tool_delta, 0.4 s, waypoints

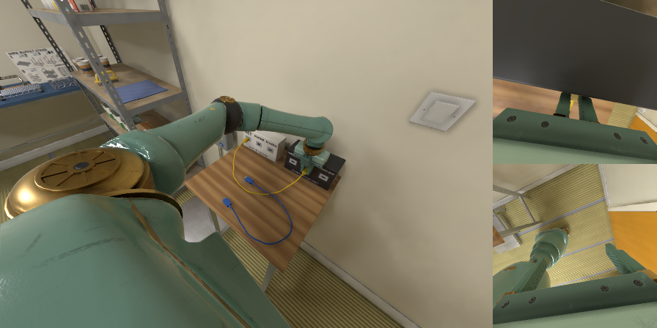R 419 194 -231, 0 100 0, 65 0 -76, 110. L 241 486 457, 9 99 10, 75 0 -66, 15. Base. Head 49 45. Camera 554, 0 70 71, 100 0 0

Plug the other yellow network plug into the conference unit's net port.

R500500500 L498499500500500500514
